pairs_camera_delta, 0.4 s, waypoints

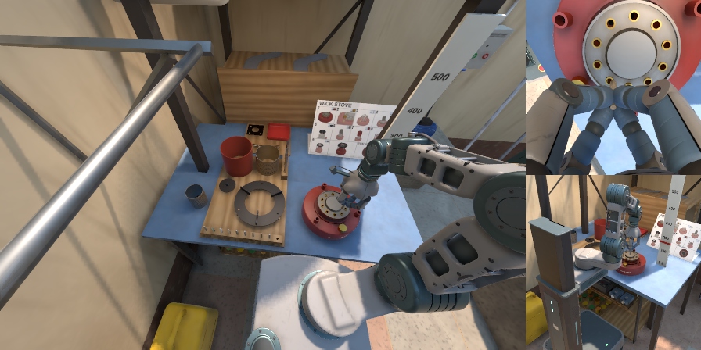R 319 99 684, -2 61 79, 94 -25 21, 3, tips 0 -11 157, 11 0 158, 0 11 157, -11 0 157. Base. Head 7 53. Camera 793, 0 -61 -79

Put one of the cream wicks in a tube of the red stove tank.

position x=+28 y=+2 z=+21 rotation rx=+0.5 ry=+1.8 rz=+1.5 grip=-3 thumb thumb_x=+0 thumb_y=+6 thumb_z=-4 index index_x=-12 index_y=+0 index_z=-7 middle middle_x=+0 middle_y=-12 middle_z=-6 ring ring_x=+12 ring_y=+0 ring_z=-6 | base forward=+0 left=+0 turn_left=+0.0
